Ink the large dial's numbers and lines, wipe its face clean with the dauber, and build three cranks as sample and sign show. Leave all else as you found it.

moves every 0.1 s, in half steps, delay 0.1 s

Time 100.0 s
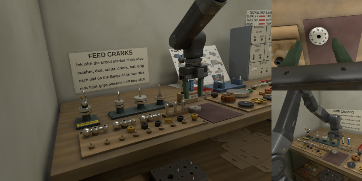C513 R555552424500600500593500537060e566432355

hold
hold
hold
hold
R500500498
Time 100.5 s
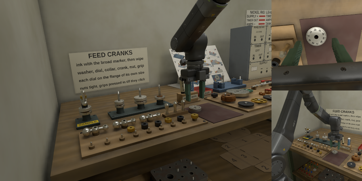C513 R556553424500600500593500537060e567432356

R498500498
hold
R500498498
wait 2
R502526498
R501554496
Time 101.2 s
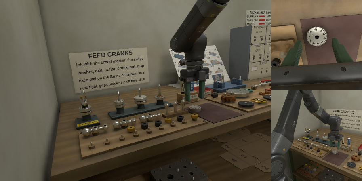C513 R556553424500600500593500537060e566433356

R502554498
R502534498
R502514498
hold
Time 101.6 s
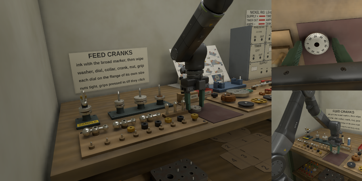C513 R556563424500600500593500537060e564437361

hold
R500500498500500500480
hold
hold
R502498498
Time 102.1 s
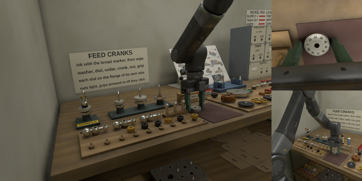C513 R556564423500600500593500537060e564437361

hold
hold
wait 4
R500490498
R500478500
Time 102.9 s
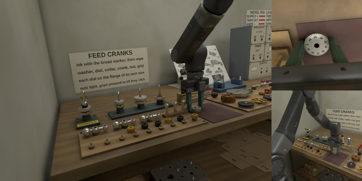C513 R556564423500600500593500537049e564437361

R491446506
R478418512
R458412524
R439422535
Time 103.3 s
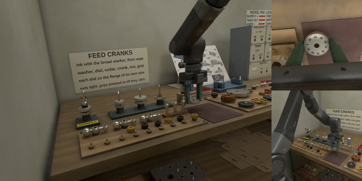C513 R554554425500600500593500537049e565433357

R427434546
R421442549
R416456552
R416470552
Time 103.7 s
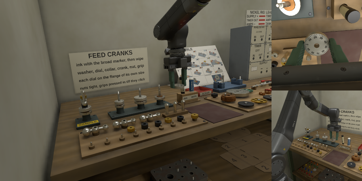C513 R539539434501600499593500537049e560435357

R427486546
R443494535
R471496518
R492498503
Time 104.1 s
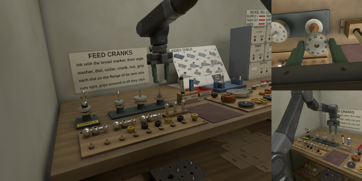C513 R523535444501600499593500537049e552444363

hold
R502498500
hold
R502504500
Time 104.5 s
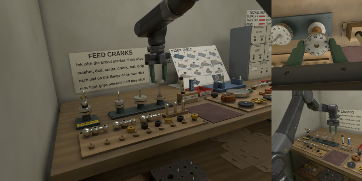C513 R522535445500600500593500537049e551445363

R502512498
R502524498
R500532498
R500540500
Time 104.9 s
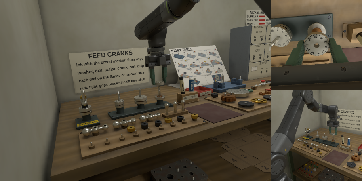C513 R522538445500600500593500537049e551446364

R502544498
R502546498
R502538498
R502522498
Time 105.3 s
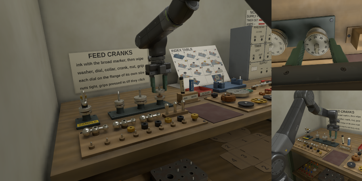C513 R522548445500600500593500537049e549449367

hold
hold
hold
hold
R502498498500500502510
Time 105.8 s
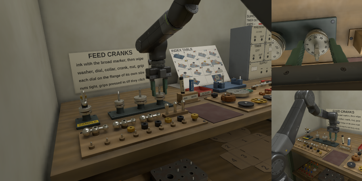C513 R522551445500600500593500537049e549450368

R502498498500500502509
R502498498500500500500
hold
hold
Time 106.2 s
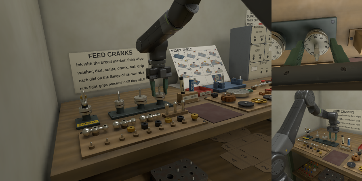C513 R522551445500600500593500537058e549450368

hold
R500488500
R500470500
R502450498
R502432498
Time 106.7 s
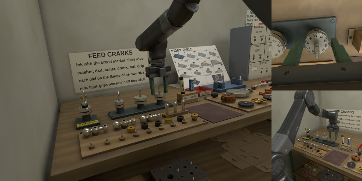C513 R522549446500600500593500537058e549449367

R494434479500500500476
R482456444
R470482414
R466504401
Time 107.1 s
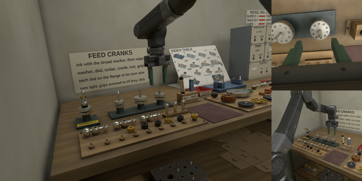C513 R520537440500600500593500537058e551442360

R465520397
R465528399
R466532401
R466532401
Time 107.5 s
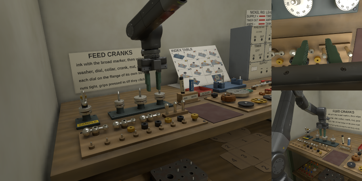C513 R512540418500600500593500537034e549434348

R465532399
R465530399
R469528410500500500500
R475524427
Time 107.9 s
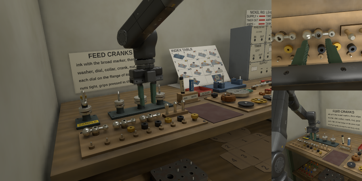C513 R504547397500600500593500537034e545431338

R485514450
R496504476
hold
hold
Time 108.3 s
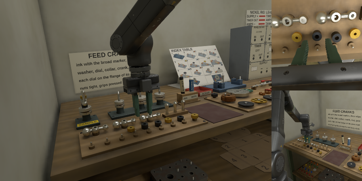C513 R500551386500600500593500537034e543430333

R502500500
hold
hold
R504498499
